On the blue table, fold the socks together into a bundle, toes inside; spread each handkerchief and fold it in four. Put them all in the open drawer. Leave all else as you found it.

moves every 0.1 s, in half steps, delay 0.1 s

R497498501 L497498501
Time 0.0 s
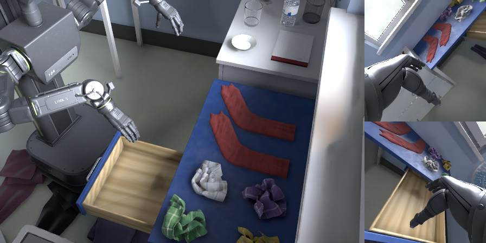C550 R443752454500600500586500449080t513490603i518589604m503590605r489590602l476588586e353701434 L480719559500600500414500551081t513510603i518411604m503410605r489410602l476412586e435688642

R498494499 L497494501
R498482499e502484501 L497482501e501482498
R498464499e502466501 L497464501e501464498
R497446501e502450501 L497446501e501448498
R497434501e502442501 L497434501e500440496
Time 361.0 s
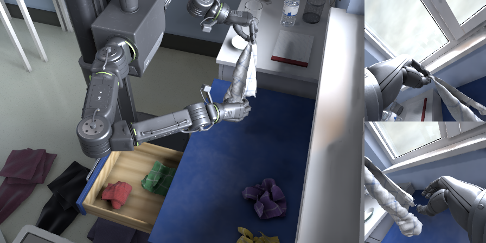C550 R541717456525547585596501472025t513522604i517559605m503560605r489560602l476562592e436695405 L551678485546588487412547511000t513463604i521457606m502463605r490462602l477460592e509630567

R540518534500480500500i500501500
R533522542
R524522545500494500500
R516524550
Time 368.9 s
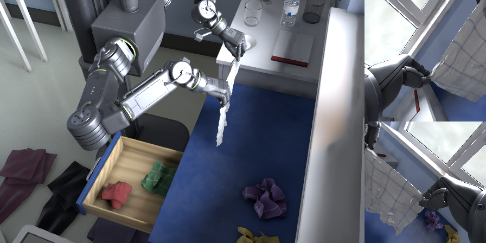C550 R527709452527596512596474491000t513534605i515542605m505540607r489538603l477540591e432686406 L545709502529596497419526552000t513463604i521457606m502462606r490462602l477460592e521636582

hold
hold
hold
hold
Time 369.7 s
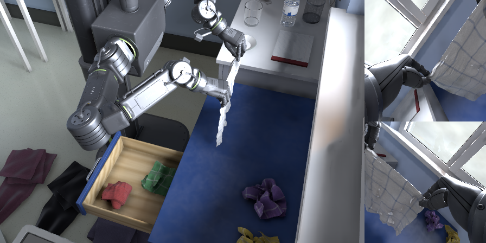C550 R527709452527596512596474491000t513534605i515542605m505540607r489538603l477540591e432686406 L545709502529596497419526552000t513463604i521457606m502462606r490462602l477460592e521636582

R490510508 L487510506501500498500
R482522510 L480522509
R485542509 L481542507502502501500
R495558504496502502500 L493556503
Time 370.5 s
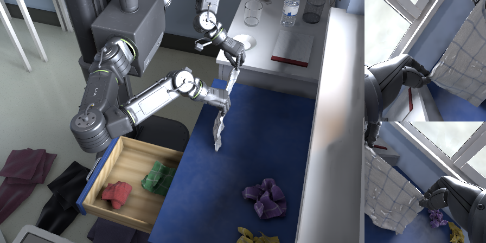C550 R529722452524597510597477491000t513534605i515542605m505540607r489538603l477540591e433689406 L546722502526597498419523554000t513463604i521458606m502462606r490462602l477460592e526641577

R554560484496500507500e556494501 L554560484500500507500e538548481
R553560483496500507500 L552560485500500507500
R553558483497502505500 L553560486500500507500e546566491
R552558485497502505500 L554560484e550574495
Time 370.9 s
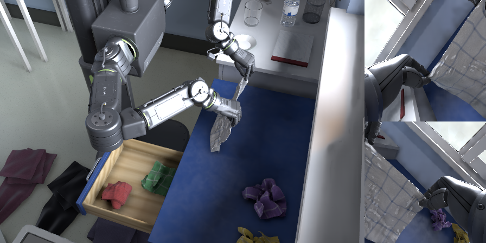C550 R538732449519598508598481491000t513534605i515542605m505540607r489538603l477540591e442688406 L555732498521598499418518554000t513463604i521458606m502462606r490462602l477460592e532648574

R553560486497502505500 L554560484500500504500e553586502
R554560484497500505500 L554560484500500504500e545582499
R555558482497500505500 L554558484500500504500
R556554481 L557556484500500504500e530572493
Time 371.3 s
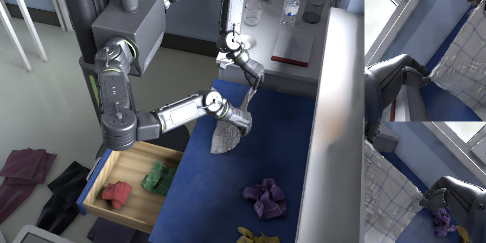C550 R547742446516599506598485491000t513534605i515542605m505540607r489538603l477540591e451689407 L564742495518598499417515554000t513463604i521458606m502462606r490462602l477460592e540661574

R556554481498500503500 L560554483500502504500e527574491
R558552482498502503500 L561554481500500504500
R561552481497502505500 L563552482499500506500
R561550481497502505500 L561550481499500506500
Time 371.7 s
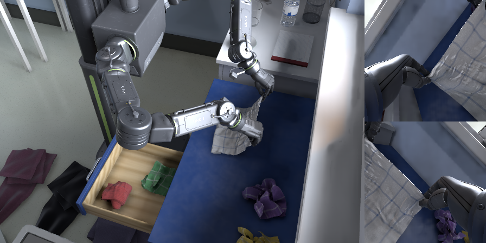C550 R556751442513599505599487491000t513534605i515542605m505540607r489538603l477540591e461691409 L574751492514599499417513555000t513462604i521458606m502462606r490462602l477460592e545672572

R562548479497500505500 L562548479e511564479
R562546479495500504500 L562548479500500504500e510572480
R564546480495500504500 L565546479500500504500e509584482
R566544480 L566544480497500505500e506588483
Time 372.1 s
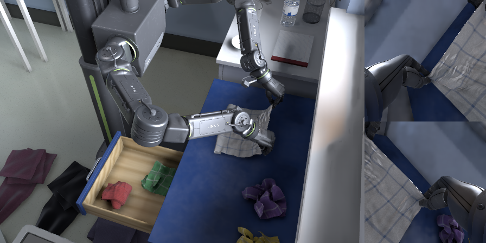C550 R567760438510599504599491491000t513534605i515542605m505540607r489538603l477540591e471694413 L584760488511599499417510555000t513462604i521458606m502462606r490462602l477460592e546682569

R566542480493500503500 L566544480497502505500
R565540479493502503500 L565540482495500504500
R555532482493502503500 L555532482495500504500
R542524488 L543522487
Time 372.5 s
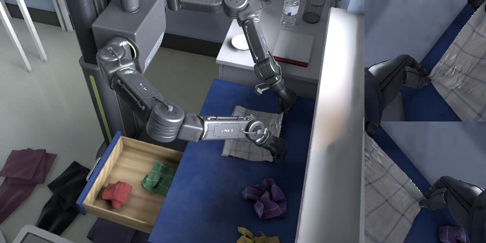C550 R578767435507600501599493491000t513534605i515542605m505540607r489538603l477540591e482697420 L595767485507600498417507555000t513462604i521458606m502462606r490462602l477460592e547695565

R525512494 L526512492
hold
R502500501498500499500
hold
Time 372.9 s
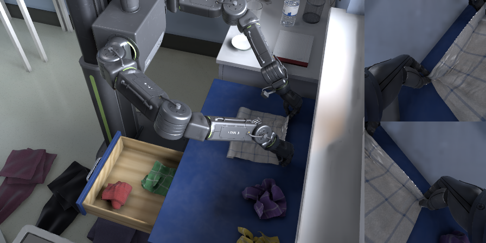C550 R582770433507600500599493491000t513534605i515542605m505540607r489538603l477540591e487700424 L600770483506600497416507555000t513462604i521458606m502462606r490462602l477460592e546699561

hold
hold
R497484501 L497484501
R496466502501500498500 L496468502
R494444501502500497500e492470490 L494446501499500497500
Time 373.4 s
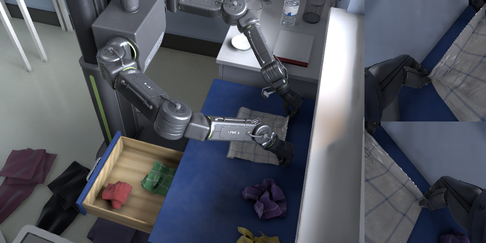C550 R582770433507600499599493491000t513534605i515542605m505540607r489538603l477540591e487700424 L600769483507600497417507555000t513462604i521458606m502462606r490462602l477460592e546699561

R493430503 L492432502
R492422502503500495500 L492422502500500496500
R492418502503498495500 L492418502500500496500
R491418504503498495500 L493418503500500496500
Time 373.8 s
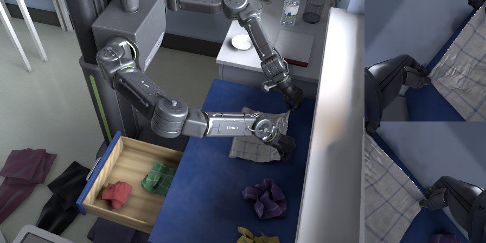C550 R582760433509600500599491490000t513534605i515542605m505540607r489538603l477540591e484694422 L599760483508600497417509555000t513462604i521458606m502462606r490462602l477460592e546694563

R491418504503498495500 L491418504499500494500
R490418505503500495500 L491418504500500493500
R490418505506500494500e482468491 L491418506501500491500e497454512
R490418505506500494500e482468491 L490418505502500492500e494454510
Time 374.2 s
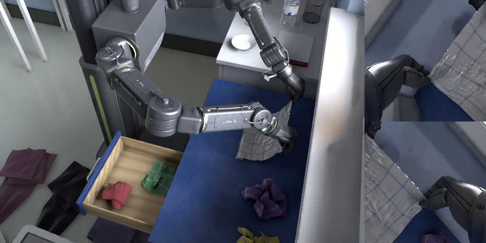C550 R581747433512599502599488491000t513534605i515542605m505540607r489538603l477540591e480689419 L598747483511599497417511554000t513462604i521458606m502462606r490462602l477460592e547686567

R491418504504498493500e481470493 L490418505501500494500e493452507
R490418505504498493500e481472493 L490418505500500493500
R490418505504498493500 L490418505500500493500
R488418504502500492500 L490418505499498490500
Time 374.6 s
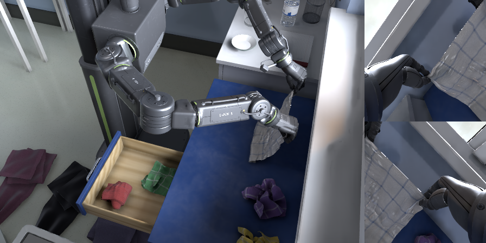C550 R579733434516599505598485491000t513534605i515542605m505540607r489538603l477540591e476684417 L597733484516599497418515555000t513462604i521458606m502462606r490462602l477460592e546678569

R488418504504500490500 L490418505499498490500
R488418504502500489500 L489420507497500489500
R490420505502500489500 L487422506496500491500
R490432505501498491500 L490432505496500491500
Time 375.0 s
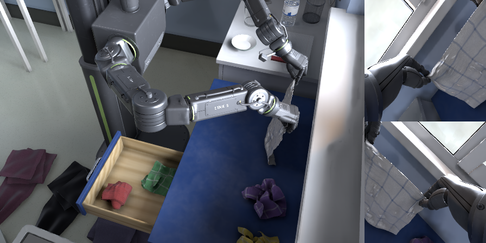C550 R578720434521598507598480491000t513534605i515542605m505540607r489538603l477540591e472680416 L596720484521598497418520554000t513463604i521458606m502462606r490462602l477460592e544672571

R492448505 L492448505e491474504
R493468503500500496500 L495468504
hold
hold
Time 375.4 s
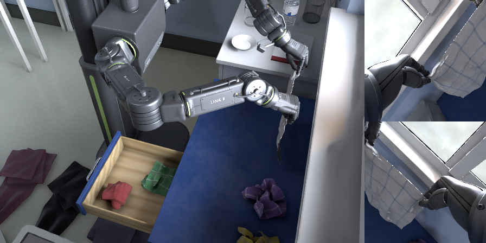C550 R577711435524597508597476491000t513534605i515542605m505540607r489538603l477540591e470678415 L594711485525597495419524553000t513463604i521458606m502462606r490462602l477460592e543667573

hold
hold
hold
hold
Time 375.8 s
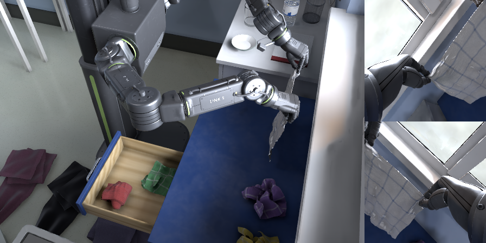C550 R577710435525596508597476491000t513534605i515542605m505540607r489538603l477540591e470677415 L594710485525597495419524554000t513463604i521458606m502462606r490462602l477460592e543666573

hold
hold
hold
hold
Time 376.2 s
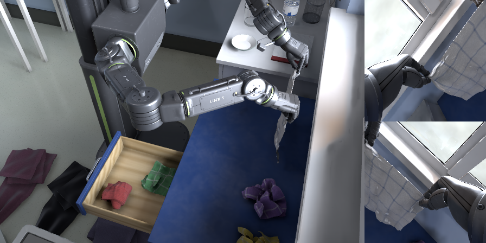C550 R577710435525596508597476491000t513534605i515542605m505540607r489538603l477540591e470677415 L594710485525597495419524554000t513463604i521458606m502462606r490462602l477460592e543666573

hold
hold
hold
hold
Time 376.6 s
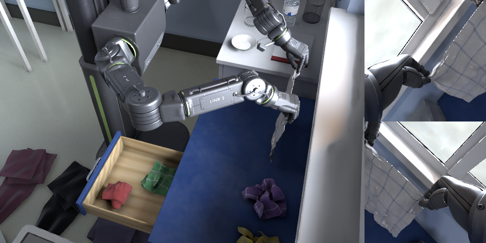C550 R577710435525596508597476491000t513534605i515542605m505540607r489538603l477540591e470678415 L594710485525597495419524554000t513463604i521458606m502462606r490462602l477460592e543666573

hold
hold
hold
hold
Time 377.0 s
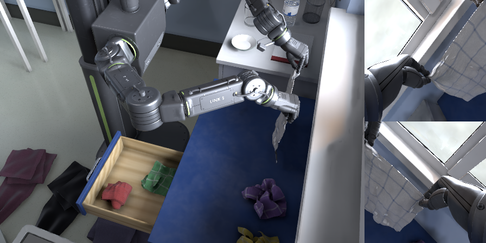C550 R577710435525596508597476491000t513534605i515542605m505540607r489538603l477540591e470678415 L594710485525597495419524554000t513463604i521458606m502462606r490462602l477460592e543666573

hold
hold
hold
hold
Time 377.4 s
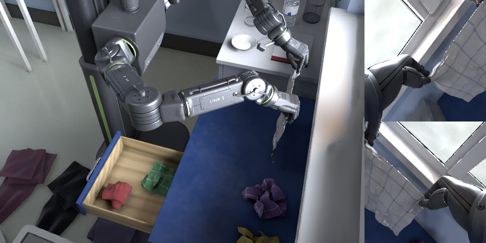C550 R577710435525596508597476491000t513534605i515542605m505540607r489538603l477540591e470678415 L594710485525597495419524554000t513463604i521458606m502462606r490462602l477460592e543666573

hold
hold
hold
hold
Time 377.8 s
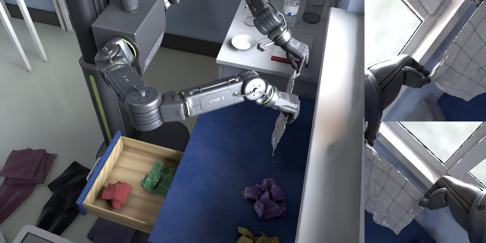C550 R577710435525596508597476491000t513534605i515542605m505540607r489538603l477540591e470678415 L594710485525597495419524554000t513463604i521458606m502462606r490462602l477460592e543666573

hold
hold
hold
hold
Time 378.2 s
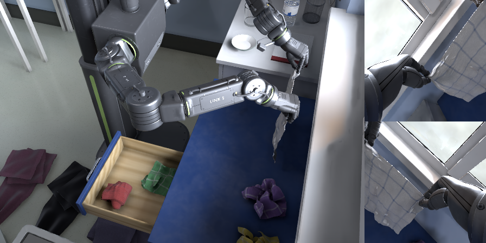C550 R577710435525596508597476491000t513534605i515542605m505540607r489538603l477540591e470678415 L594710485525597495419524554000t513463604i521458606m502462606r490462602l477460592e543666573

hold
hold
R495512504e500500500 L493514503499500497500
R490528505501500498500e493506496 L488530504
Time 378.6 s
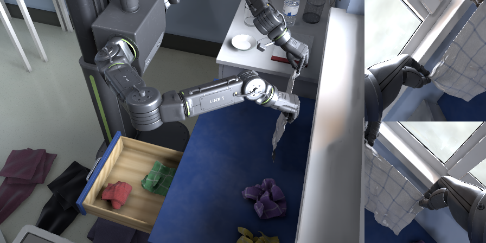C550 R577710435525596508597476491000t513534605i515542605m505540607r489538603l477540591e470678415 L594710485525597495419524553000t513463604i521458606m502462606r490462602l477460592e543666573

R480548509 L479552508498502496500
R469562512499500497500 L468564511498504496500
R456566518 L455566517498506499500
R444562522 L444560522497506501500
